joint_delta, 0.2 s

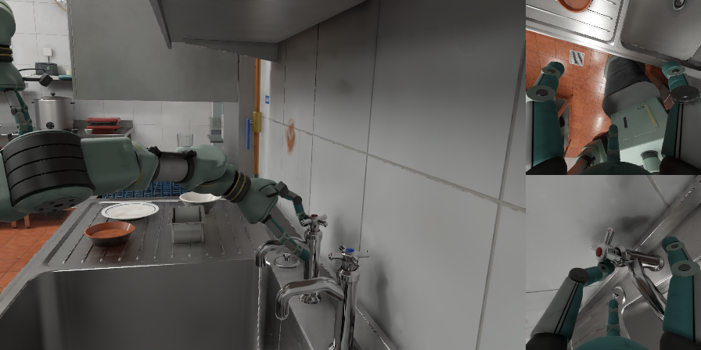R joints -48 127 33 70 -127 51 56, 667 -638 1063, 66 -53 -53, -42 34 -85, 97, tips 0 -7 146, 71 41 147, -71 41 147. L joints 139 2 -92 68 -94 136 -68, 380 -43 1231, 0 0 -100, 0 -100 0, 142, tips 0 82 147, 71 -41 147, -71 -41 147. Torso joints 266. Camera -29 -1003 1335, 81 54 -21, 56 -83 2

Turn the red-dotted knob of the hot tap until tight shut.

R471536502454509517516513t500481506i500500500 L500497499497500500498500
